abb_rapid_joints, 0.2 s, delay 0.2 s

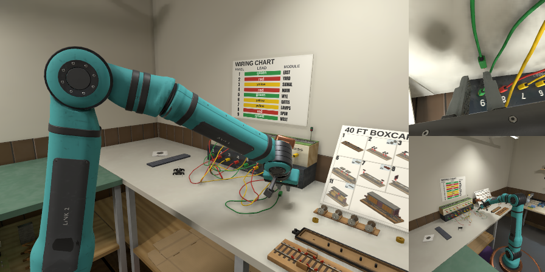R joints 58 5 114 53 37 -79, 530 -549 44, 68 -19 -71, 27 96 0, 21. Camera -335 -447 417, 95 22 -21, 22 -97 0
MoveAbsJ [58.0,4.5,114.3,52.6,36.8,-78.7], vmax, fine, tool0;
g_MoveTo 20.9;

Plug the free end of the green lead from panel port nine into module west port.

MoveAbsJ [56.3,5.0,115.2,53.8,34.8,-79.2], vmax, fine, tool0;
